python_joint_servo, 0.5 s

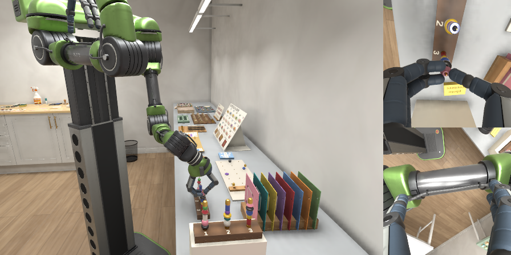R joints -2 78 129 -2 113 1, 267 -212 1560, 0 0 -100, 100 0 0, 126, tips 0 -75 146, 12 74 147, -12 74 147. L joints -32 15 83 -45 -87 -102, 558 27 951, 9 5 -99, 68 73 10, 4, tips 0 11 129, 12 -11 131, -12 -10 131. Torso joints 762. Base. Camera 983 -590 1437, -59 76 -27, 79 61 -1
right.servo_j([-0.037, 1.358, 2.254, -0.027, 1.975, 0.017])
right.gripper.move(0.126)
right.move_thumb(0.000, -0.075, 0.146)
right.move_index(0.012, 0.074, 0.147)
right.move_middle(-0.012, 0.074, 0.147)
left.servo_j([-0.563, 0.270, 1.453, -0.778, -1.520, -1.786])
left.gripper.move(0.004)
left.move_thumb(0.000, 0.011, 0.129)
left.move_index(0.012, -0.011, 0.131)
left.move_middle(-0.012, -0.010, 0.131)
torso.move(0.762)
base.move(0.000, 0.000, 0.000)

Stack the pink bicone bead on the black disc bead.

left.servo_j([-0.560, 0.270, 1.442, -0.777, -1.508, -1.777])
left.gripper.move(0.011)
left.move_thumb(0.000, 0.015, 0.129)
left.move_index(0.012, -0.015, 0.131)
left.move_middle(-0.012, -0.015, 0.131)
